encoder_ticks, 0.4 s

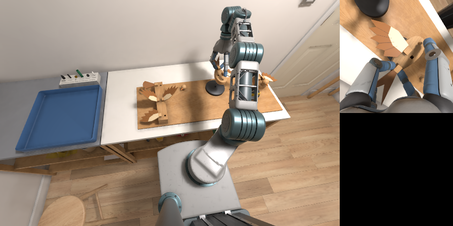R joints 52 -37 60 35 -20 100 -85, 612 -238 154, -26 0 -96, -1 100 1, 14, tips 0 -16 157, 97 0 156, 0 17 157, -97 0 156. Torso joints 583. Base. Head -8 61. Camera 5 154 737, 48 -7 -88, -14 -99 0
2636,1628,2727,2451,1818,3191,1081,14,0,-16,157,97,0,156,0,17,157,-97,0,156,583,0,0,2048,1958,2743

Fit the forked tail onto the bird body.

2636,1628,2727,2451,1817,3191,1082,37,0,-28,158,113,0,147,0,28,158,-113,0,147,583,0,0,2048,1956,2742
